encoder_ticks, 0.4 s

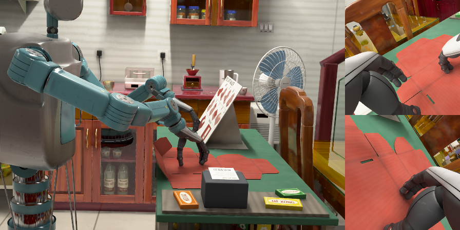R joints 75 7 -85 76 35 -64 52, 576 37 17, 3 -8 -100, 92 40 0, 64, tips 14 9 125, 21 89 126, 4 86 125. L joints 34 30 -20 115 32 -77 39, 548 182 98, 10 -32 -94, -99 -1 -10, 51, tips 16 -14 125, 21 -79 125, 4 -79 125. Torso joints 266. Base. Camera 565 -1668 510, -4 98 -19, 100 4 4
2906,2132,1079,2915,2447,1316,2636,64,14,9,125,21,89,126,4,86,125,2432,2388,1818,3352,2408,1167,2488,51,16,-14,125,21,-79,125,4,-79,125,266,0,0,2048

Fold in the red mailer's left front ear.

2883,2178,1057,3070,2407,1227,2732,62,16,11,125,21,85,125,4,85,125,2629,2340,1758,3174,2452,1040,2436,50,15,-14,124,21,-79,125,4,-79,125,266,0,0,2048
